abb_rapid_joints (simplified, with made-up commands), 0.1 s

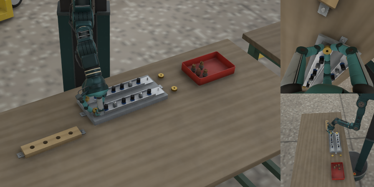R joints -4 -6 108 12 -64 162, 409 46 44, 0 0 -100, -93 -36 0, 21, tips 0 -19 152, 16 9 152, -16 9 153. Torso joints 813. Base. Camera 1784 60 1229, -77 9 -63, 8 100 4
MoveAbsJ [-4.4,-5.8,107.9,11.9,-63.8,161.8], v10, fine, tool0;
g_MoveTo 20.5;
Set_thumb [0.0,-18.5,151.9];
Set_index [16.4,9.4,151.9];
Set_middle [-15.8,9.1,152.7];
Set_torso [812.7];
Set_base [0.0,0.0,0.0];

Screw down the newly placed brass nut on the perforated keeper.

MoveAbsJ [-0.2,-4.0,106.0,25.3,-70.8,139.5], v600, fine, tool0;
g_MoveTo 22.5;
Set_thumb [0.0,-20.5,151.9];
Set_index [17.4,10.4,151.9];
Set_middle [-16.8,10.1,152.7];
